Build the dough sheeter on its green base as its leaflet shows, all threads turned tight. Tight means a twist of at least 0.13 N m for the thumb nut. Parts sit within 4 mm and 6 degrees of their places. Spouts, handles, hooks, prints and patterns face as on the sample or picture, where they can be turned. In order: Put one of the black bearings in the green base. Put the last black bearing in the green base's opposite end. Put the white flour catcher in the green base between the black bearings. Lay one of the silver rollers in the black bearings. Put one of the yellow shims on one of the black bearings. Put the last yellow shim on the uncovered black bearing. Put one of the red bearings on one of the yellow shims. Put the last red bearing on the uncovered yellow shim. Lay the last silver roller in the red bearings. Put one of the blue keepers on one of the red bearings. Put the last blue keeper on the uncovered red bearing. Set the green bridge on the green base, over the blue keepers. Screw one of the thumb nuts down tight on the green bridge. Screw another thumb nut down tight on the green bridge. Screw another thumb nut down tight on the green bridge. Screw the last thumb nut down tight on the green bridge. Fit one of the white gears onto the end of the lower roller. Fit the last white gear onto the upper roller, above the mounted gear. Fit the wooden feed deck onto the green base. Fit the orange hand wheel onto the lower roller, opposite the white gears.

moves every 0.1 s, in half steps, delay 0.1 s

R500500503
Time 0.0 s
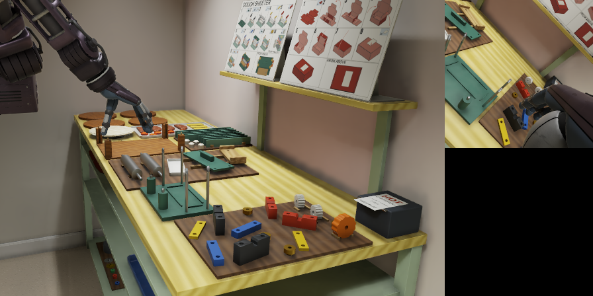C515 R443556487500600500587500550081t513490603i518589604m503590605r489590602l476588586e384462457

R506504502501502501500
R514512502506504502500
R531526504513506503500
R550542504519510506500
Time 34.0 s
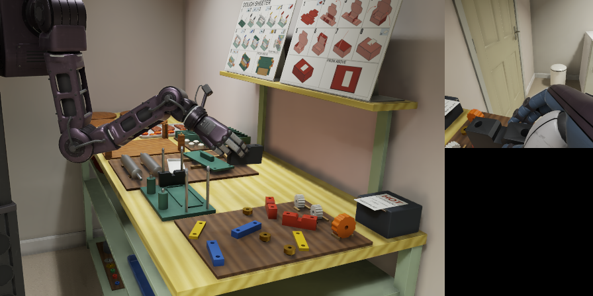C515 R506569499566569530541500409018t513524604i520554605m505554605r492535547l481536543e407570510

B487559499
B489555500
B491547500
B493535500
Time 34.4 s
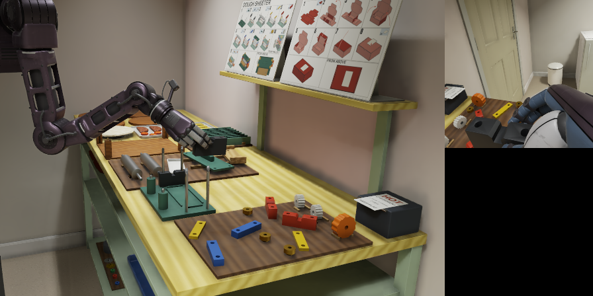C515 R485568514566568530541500409018t513524604i520554605m505554605r492535547l481536543e387570524

B495522500
R505502497500500500500
hold
R505504497
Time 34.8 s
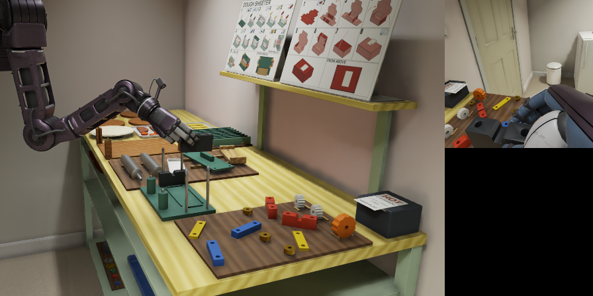C515 R478568518567568530541500409018t513524604i520554605m505554605r492535547l481536543e378570530

hold
hold
hold
hold
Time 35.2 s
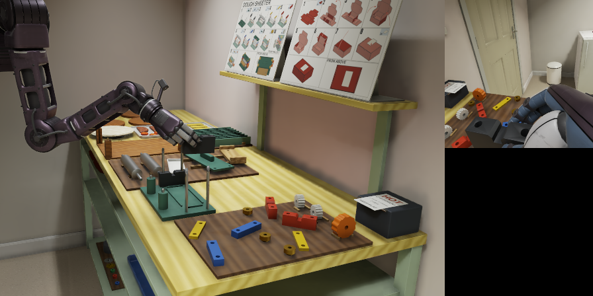C515 R479569518566568530541500409018t513524604i520554605m505554605r492535547l481536543e379570529

hold
R500514500
R499528501e486502485
R496534502e482500469
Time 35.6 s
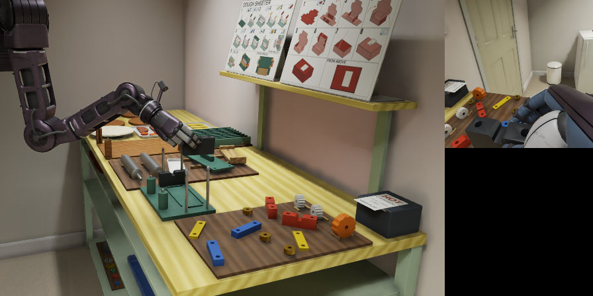C515 R479571518566568530541500409018t513524604i520554605m505554605r492535547l481536543e378570530

R497530500e486500464
R499520499e491500476
hold
hold
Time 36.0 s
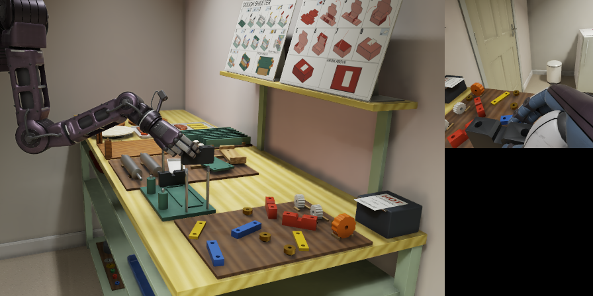C515 R479576517567568530541500409018t513524604i520554605m505554605r492535547l481536543e375570524

R497498503
hold
R497502500500500497500i498490497m500492497r500501500e495500493
R497506500502502494500e491500486
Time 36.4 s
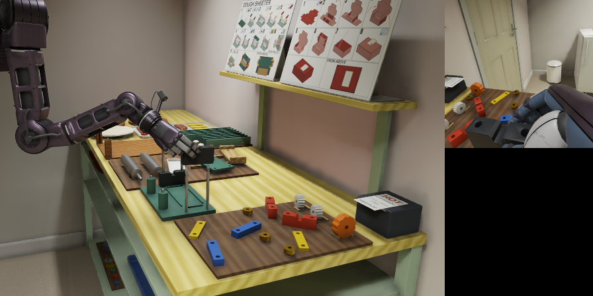C515 R479576517567568530541500409018t513524604i520554605m505554605r492535547l481536543e375570524

R497508500502502491500e489500485
R499510501502500491500e488500487
R499510501e491498486
R499510501e496498483
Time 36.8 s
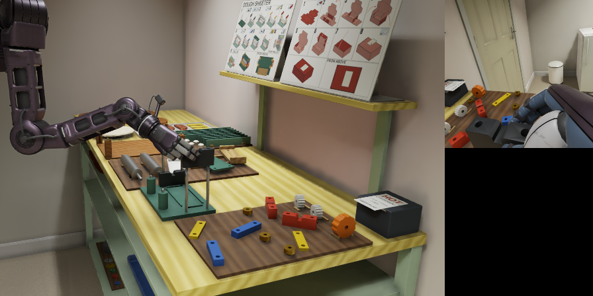C515 R479578517570564531541499409018t513524604i520554606m505554605r492536547l481536543e373570521

R499510501e499498483
R499508501e499498483
R499504501e499498489
Re500500494
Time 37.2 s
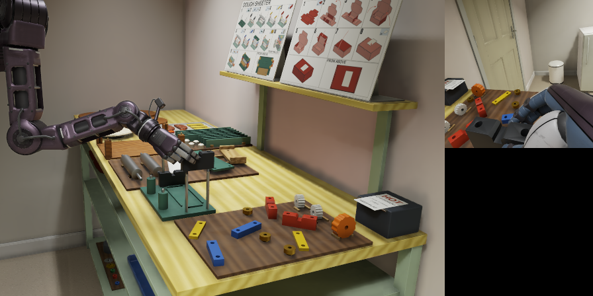C515 R479581517570564531541499409018t513524604i520554606m505554605r492536547l481536543e372570518

hold
hold
R497512503e499498486
R497528503e497496473
R499546501e497494468
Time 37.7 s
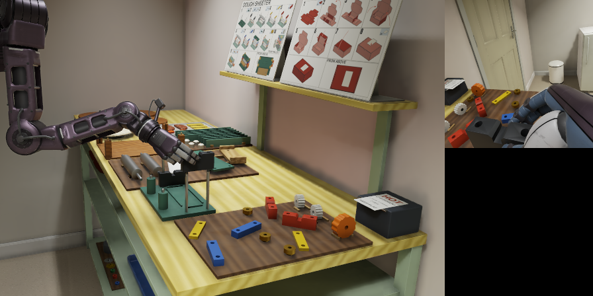C515 R479582517570564531541499409018t513524604i520554606m505554605r492536547l481536543e372570516

R497562500500502500500e499492465
R499574501e502492467
R499566501499500499500e507492471
R497564503e511492475
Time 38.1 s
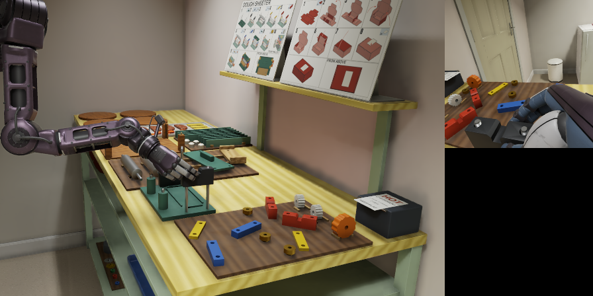C515 R479594517571564530540499408018t514524604i520554606m505554605r492536547l481536543e372568510

R497562503e517494478
R499552501e516494482
R499538501e511498494
R499526501e506500502
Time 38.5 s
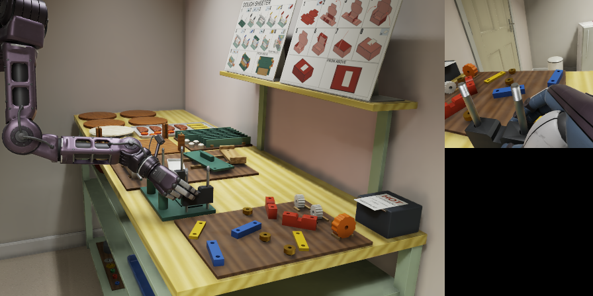C515 R479607517571563530540498408018t514524604i520554606m505554605r492536547l481536543e375567505

R499514501e503502505
R499506501e502500504
Rt500516495e501500501
hold
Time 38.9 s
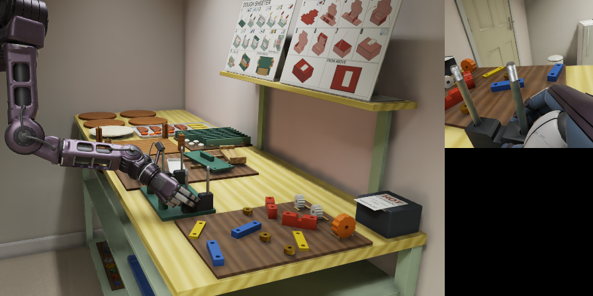C515 R479611517571564530540498409018t514524604i520554606m505554605r492536547l481536543e375567506

hold
Rt500508498i499495498m500496498
Rt501500500i500500501m500499500
Rt500498500i500502500m500502500
Rt500496500i500504500m500504500
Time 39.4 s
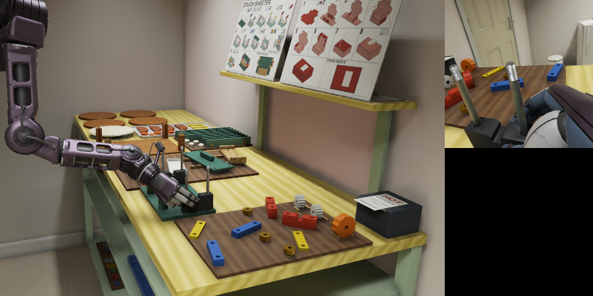C515 R479611517571564530540499408019t513523604i519554606m505555605r492536547l481536543e375567506

Rt499494500i500508499m500508500r500500501l500500501
Rm500506500r500497503l501498503
Rt499497500i500504500r500498505l501498505
Rr500499503l500499503
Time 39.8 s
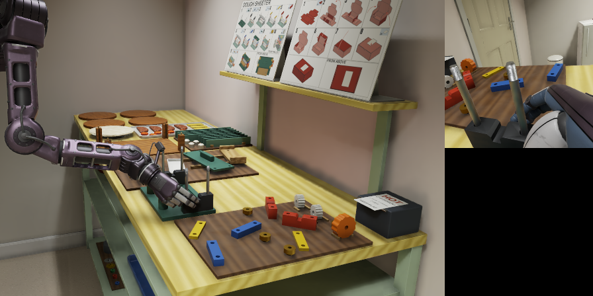C515 R479611517571564530540499408032t513517605i519561605m505561606r492535548l482535544e375567506

R499492501r500500502l500498503
R499480501r500500502l500499502
R500456503l501499502
R500428503t500501500r500500502e498490472
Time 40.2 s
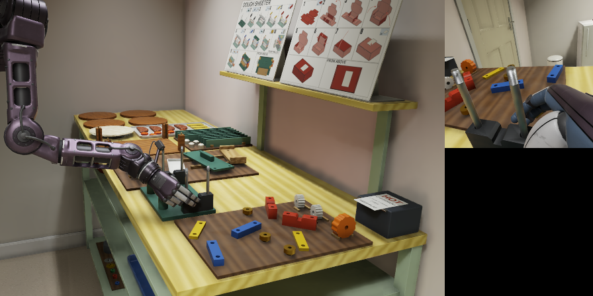C515 R478609517571564530540499408034t512516604i519562606m505562606r492534552l482532548e375567506

R499412501r500500502l500500501e502488464
R499408501e505488467
R500418503r500500502e508490475
R500442503e509492484
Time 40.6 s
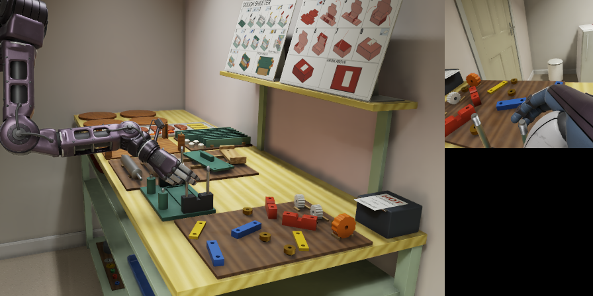C515 R478592517571564530540499408033t513517604i519562606m505562606r492534554l482532549e375565499

R500468503e505496491
R500486503e503498497
Re501500499
hold
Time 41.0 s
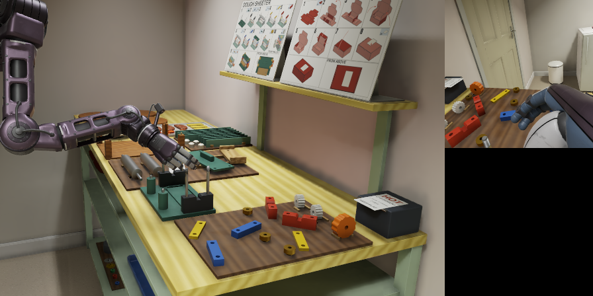C515 R478584517571564530540499409033t513517604i519562606m505562606r492534556l482532549e376564497

hold
R497500513497496500500t500488500i500511500m500511500
R495500530493490502500t500480500i500519500m500519500
R489498557486480507500
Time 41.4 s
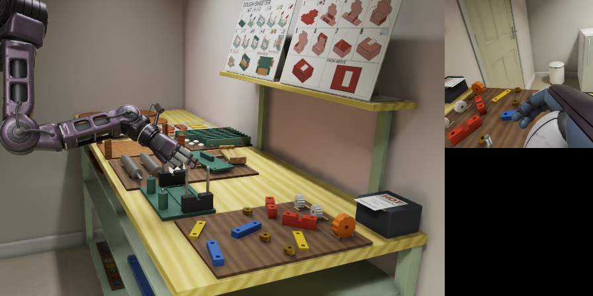C515 R478584519570564531542497409044t512511605i520568606m505568606r492534556l482532549e377564497

R485498580479470511500e521496497
R482498599477464514500e533496499
R481498606475462516500e539498507
R480496608474460514500e541502520
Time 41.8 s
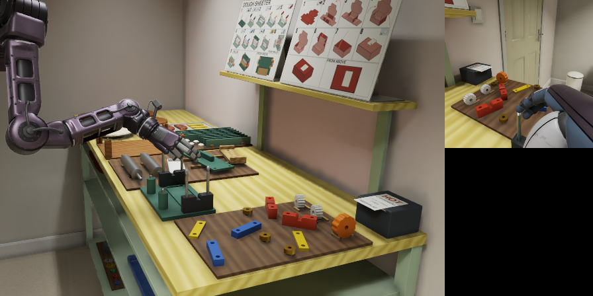C515 R475584536557574534561489422071t513497605i520581606m505581606r492534556l482532549e381564498

R478496609473458516500e530512545
R478498609473460516500e513522573
R480498610474460514500e506522590
R480498610474460514500e507516594
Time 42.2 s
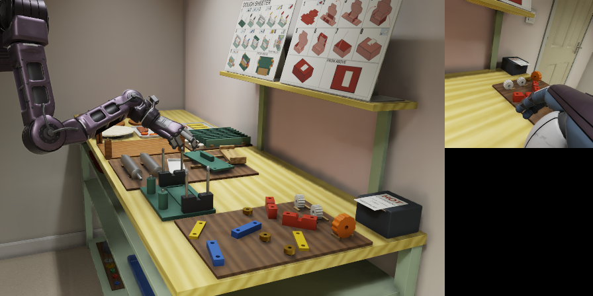C515 R470584559539586532582484446072t513497604i520581606m505581606r492534556l482532549e386566508

R480500610475460516500e522506581
R480508608475460516500
R481522603475462513500
R482542596478464513500e540488546
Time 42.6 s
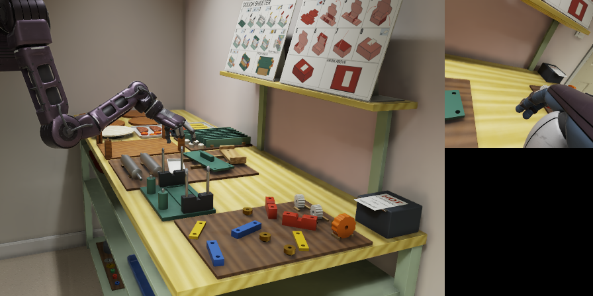C515 R465585582520595523596486475072t513497604i520581606m505581606r492534556l482532549e391568525

R483558589479468511500e537488540
R484568582479470511500
R484572579482472511500
R482572578482472511500
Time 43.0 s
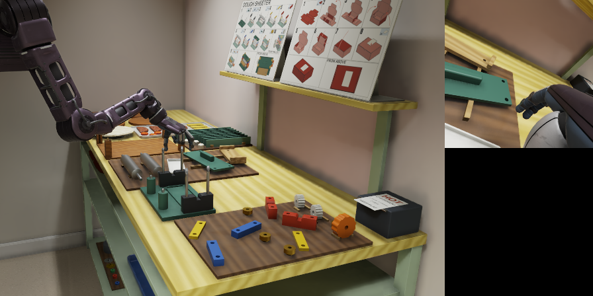C515 R461598600508599511600492500072t513497604i520581606m505581606r492534556l482532549e398565536

R484564569484476510500
R488548553489482506500
R492530533493488505500
R495514514
